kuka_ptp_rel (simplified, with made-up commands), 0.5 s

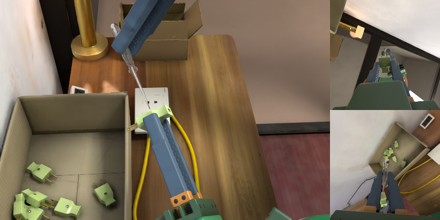R joints 95 48 -51 103 84 -98 -72, 445 -150 306, 56 26 -79, -63 -48 -61, 12. L joints 15 2 -8 103 100 -56 51, 410 -46 262, 32 -89 31, 38 42 82, 25. Torso joints 415. Camera 423 257 642, -4 -66 -75, -100 5 1

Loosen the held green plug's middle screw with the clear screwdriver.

R: PTP_REL {A1 0.28, A2 -0.21, A3 0.02, A4 -0.26, A5 0.06, A6 -0.22, A7 -0.01}
R: GRIP(0.3)
L: PTP_REL {A1 -0.16, A2 -2.86, A3 2.63, A4 -0.14, A5 -2.52, A6 -3.14, A7 -63.23}
L: GRIP(0.0)
